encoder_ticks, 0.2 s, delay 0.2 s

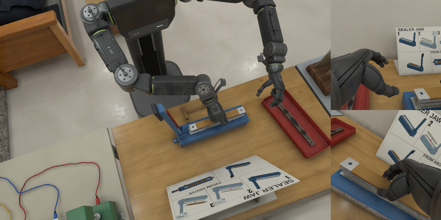R joints 79 -3 -87 65 -133 64 -98, 604 156 107, -1 27 -96, 100 -1 -2, 23, tips 13 22 104, 19 57 105, 4 57 105, -9 36 47, -17 32 45. L joints 61 72 -68 91 100 -18 26, 620 334 172, 34 -64 -69, -94 -22 -26, 60, tips 13 -3 104, 20 -75 105, 5 -76 105, -8 -34 55, -18 -33 50. Torso joints 648. Base. Camera 902 -135 1068, -40 7 -91, 35 93 -8
2947,2011,1054,2784,535,2772,935,23,13,22,104,19,57,105,4,57,105,-9,36,47,-17,32,45,2738,2864,1275,3081,3187,1839,2345,60,13,-3,104,20,-75,105,5,-76,105,-8,-34,55,-18,-33,50,648,0,0,2048

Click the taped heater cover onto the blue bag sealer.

2945,2002,1061,2753,561,2766,905,8,18,59,86,17,35,97,4,39,97,-9,35,47,-16,32,46,2738,2863,1273,3081,3183,1840,2348,60,13,-3,104,20,-75,105,5,-76,105,-8,-34,55,-18,-33,49,648,0,0,2048
